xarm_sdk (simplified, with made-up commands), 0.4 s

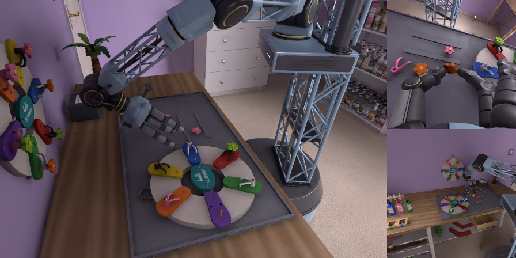R 548 403 65, -76 -24 -61, -43 89 18, 24, tips 0 -24 175, 30 108 170, 0 23 178, -30 108 169. Camera 417 1153 579, 5 -82 -57, -100 -6 1
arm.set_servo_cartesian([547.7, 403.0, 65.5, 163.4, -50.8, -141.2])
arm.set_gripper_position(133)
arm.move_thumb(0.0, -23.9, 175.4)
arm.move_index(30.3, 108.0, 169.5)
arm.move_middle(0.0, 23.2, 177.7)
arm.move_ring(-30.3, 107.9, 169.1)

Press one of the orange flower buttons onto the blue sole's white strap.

arm.set_servo_cartesian([560.9, 396.5, 50.2, 153.2, -61.4, -141.5])
arm.set_gripper_position(52)
arm.move_thumb(0.0, -21.5, 175.2)
arm.move_middle(0.0, 19.3, 177.1)
arm.move_ring(-30.3, 107.6, 169.3)
